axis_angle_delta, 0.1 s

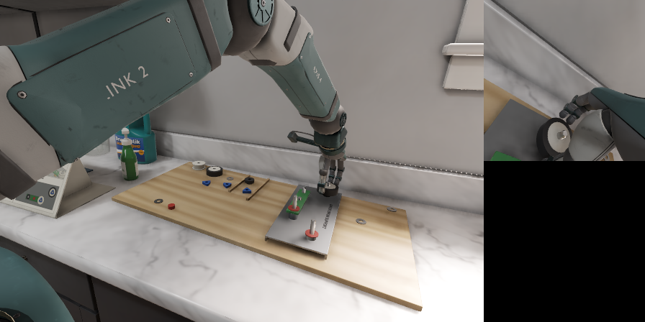R 789 -40 60, 0 0 -100, 100 -8 0, 65, tips 15 6 124, 24 87 125, 6 87 125. Base. Camera 103 -232 362, 76 55 -34, 60 -80 3

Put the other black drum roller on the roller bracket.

position: 0.0 0.1 2.4; rotation: -0.50 -0.12 -0.86 0.2; gripper: 6.8; thumb: 0.0 -0.1 0.0; index: 0.0 0.2 0.0; middle: 0.0 0.2 0.0
base: 0.0 0.0 0.0
